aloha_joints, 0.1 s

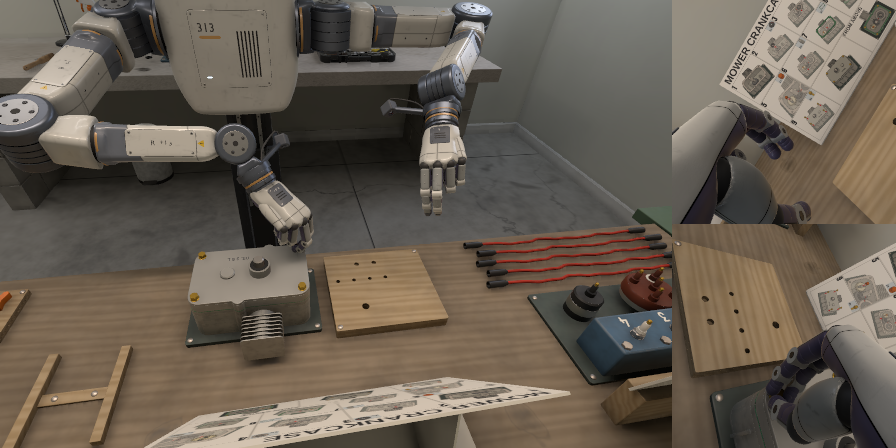R joints 74 18 -96 108 41 -59 54, 455 98 115, 2 3 -100, 68 74 3, 0, tips 16 42 122, 24 54 124, 6 53 124, -10 43 56, -22 41 51. L joints 88 93 -99 127 52 -34 24, 488 359 219, 32 10 -94, -86 44 -25, 50, tips 15 -15 124, 24 -79 126, 6 -79 125, -10 -40 66, -21 -39 60. Torso joints 783. Base. Camera 991 80 604, -76 14 -63, 16 99 3
[1.529, 1.618, -1.722, 2.221, 0.903, -0.601, 0.419, 0.52, 0.015, -0.015, 0.124, 0.024, -0.079, 0.126, 0.006, -0.079, 0.125, -0.010, -0.040, 0.066, -0.021, -0.039, 0.060, 1.285, 0.313, -1.667, 1.892, 0.719, -1.034, 0.950, 0.00, 0.016, 0.042, 0.122, 0.024, 0.054, 0.124, 0.006, 0.053, 0.124, -0.010, 0.043, 0.056, -0.022, 0.041, 0.051, 0.783, 0.000, 0.000, 0.000]

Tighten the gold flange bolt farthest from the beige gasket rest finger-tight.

[1.528, 1.613, -1.722, 2.212, 0.909, -0.598, 0.414, 0.52, 0.015, -0.015, 0.124, 0.023, -0.080, 0.126, 0.006, -0.080, 0.125, -0.010, -0.040, 0.065, -0.021, -0.039, 0.059, 1.213, 0.236, -1.631, 1.892, 0.558, -1.296, 1.256, 0.00, 0.016, 0.044, 0.121, 0.023, 0.054, 0.124, 0.006, 0.054, 0.124, -0.010, 0.043, 0.056, -0.022, 0.041, 0.051, 0.783, 0.000, 0.000, 0.000]
